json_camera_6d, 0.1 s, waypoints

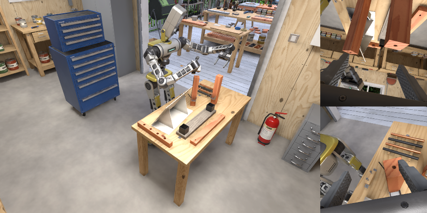R 291 -318 1731, 8 3 100, 99 9 -8, 86. L 563 -396 1844, -56 82 -10, 72 43 -55, 86. Base. Camera 1860, 2 -80 -59
{"right": {"position": [0.291, -0.318, 1.731], "rotation": [0.088, -0.996, 0.025, 0.993, 0.086, -0.081], "gripper": 0.086}, "left": {"position": [0.563, -0.396, 1.844], "rotation": [0.411, 0.379, 0.829, 0.717, 0.427, -0.551], "gripper": 0.086}, "base": [0.000, 0.000, 0.000]}

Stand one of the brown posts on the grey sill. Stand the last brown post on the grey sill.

{"right": {"position": [0.304, -0.285, 1.741], "rotation": [0.083, -0.996, 0.026, 0.994, 0.080, -0.076], "gripper": 0.086}, "left": {"position": [0.577, -0.363, 1.854], "rotation": [0.413, 0.381, 0.827, 0.719, 0.421, -0.553], "gripper": 0.086}, "base": [0.000, 0.000, 0.000]}
